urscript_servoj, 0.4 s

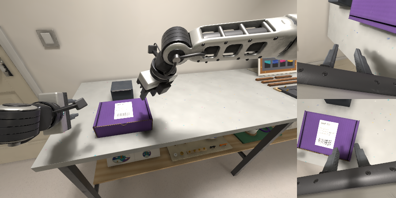R joints 118 39 -105 115 -93 65 54, 471 -86 157, 46 20 -87, 40 -91 0, 37. L joints 121 51 -130 133 -149 64 12, 492 190 120, 84 -2 -54, -54 2 -84, 40. Torso joints 349. Base. Head -11 36. Camera 126 -18 388, 80 -16 -58, -20 -98 0
servoj([2.0575, 0.6819, -1.8393, 1.9997, -1.6303, 1.1292, 0.9481]) # right
rq_move(169) # right
servoj([2.1203, 0.8874, -2.2674, 2.3251, -2.5961, 1.1187, 0.2114]) # left
rq_move(162) # left
set_torso([0.349])
set_base([0.000, 0.000, 0.0000])
set_head([-0.2006, 0.6198])

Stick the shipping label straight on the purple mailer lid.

servoj([2.1033, 0.8381, -1.8269, 2.0347, -1.5641, 1.1684, 0.8123]) # right
rq_move(162) # right
servoj([2.1187, 0.8864, -2.2676, 2.3250, -2.5978, 1.1200, 0.2131]) # left
set_head([-0.1993, 0.6199])
